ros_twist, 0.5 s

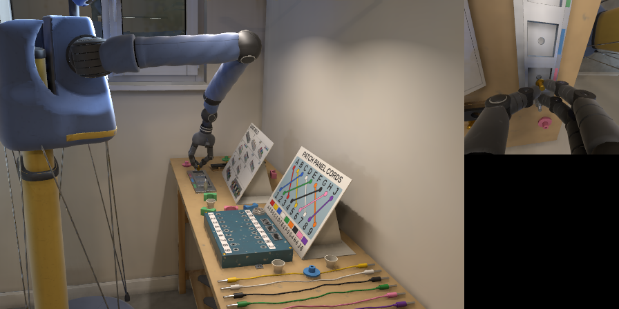R 597 10 927, -11 24 -96, -96 23 16, 0, tips 0 -13 176, 15 13 179, -15 4 176. Base. Camera -225 -1920 1566, 45 85 -27, 89 -46 2

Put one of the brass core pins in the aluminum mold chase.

twist: {linear: {x: 0.000, y: 0.001, z: -0.017}, angular: {x: -0.01, y: 0.03, z: 0.01}}
gripper: {position: 0.000}
thumb: {thumb_x: 0.000, thumb_y: 0.000, thumb_z: 0.000}
index: {index_x: 0.000, index_y: 0.000, index_z: 0.000}
middle: {middle_x: 0.000, middle_y: 0.000, middle_z: 0.000}
cmd_vel: {linear: {x: 0.000, y: 0.000}, angular: {z: 0.000}}
